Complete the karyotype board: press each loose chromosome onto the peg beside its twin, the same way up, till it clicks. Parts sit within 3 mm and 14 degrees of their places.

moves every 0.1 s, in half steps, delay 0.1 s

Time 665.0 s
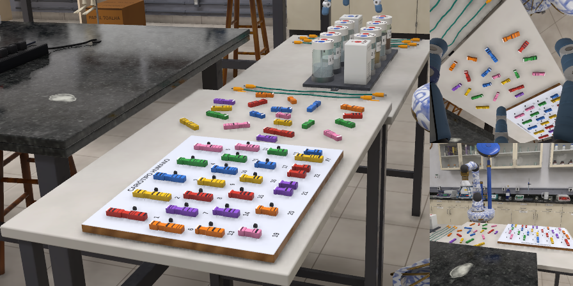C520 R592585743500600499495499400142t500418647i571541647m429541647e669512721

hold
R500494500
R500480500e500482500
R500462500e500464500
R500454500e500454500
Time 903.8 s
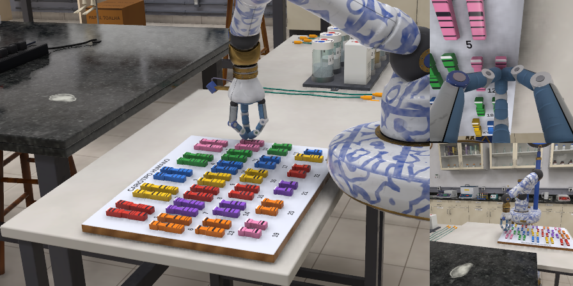C520 R515642663499600500581501558010t500486645i511506645m489506644e531536596

Ri510506501
hold
hold
R505462496t500498500i502501500m498501500
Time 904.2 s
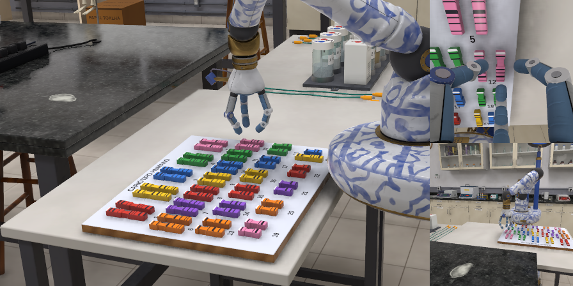C520 R515639663500600500581500559041t500471647i524514647m475514647e532535595

R512426492t500493500i507504500m493504500e532464476
R524412483t500487500i511506500m489507500e544454467
R531418478t500484500i514508500m486508500e550454467
R535426475t500483500i515509500m485509500e552456467
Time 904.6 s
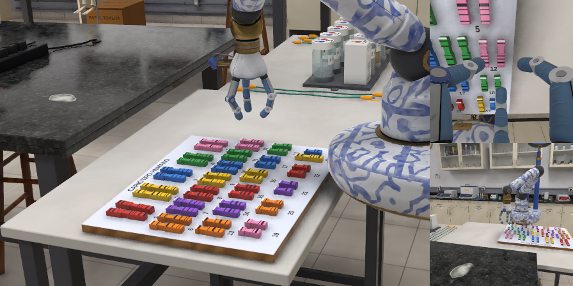C520 R518625661500600501581500559060t500461647i532519647m467519647e541526589

R539436473t500483500i516509500m484509500e550462467
R539452473t500483500i516509500m484509500
R539466473t500483500i516509500m484509500
R534480475t500483499i516509499m484509499
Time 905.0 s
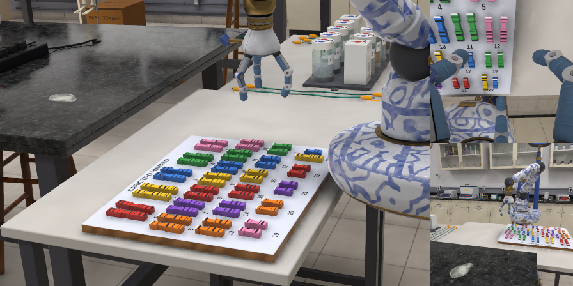C520 R525614656500600500581500559098t500442647i549528647m451528647e548520584

R529490479t500484500i516509499m484509499
R519498487t500486499i512507499m488507499
R512500492t500492500
R505500496t500497500i502501500
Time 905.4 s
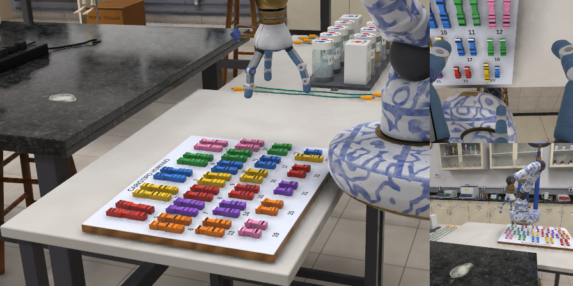C520 R532612651500600500581500559142t500419646i570541646m429540646e555517580

hold
Rt500501500
hold
hold
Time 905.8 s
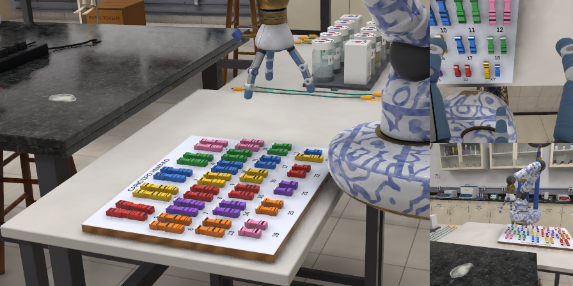C520 R532612651500600500581500559142t500418647i571541646m428541646e555517580

hold
hold
hold
hold
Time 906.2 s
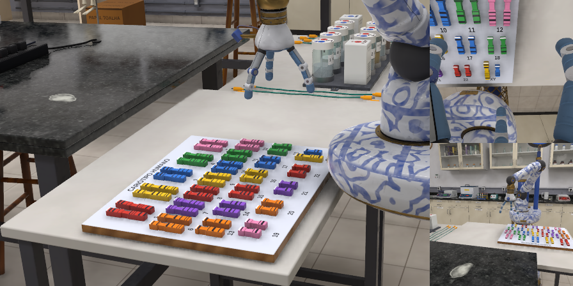C520 R532612651500600500581500559142t500418647i571541646m428541646e555517580

hold
hold
hold
hold
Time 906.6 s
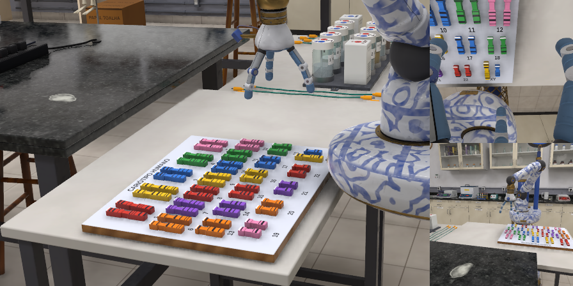C520 R532612651500600500581500559142t500418647i571541646m428541646e555517580

done
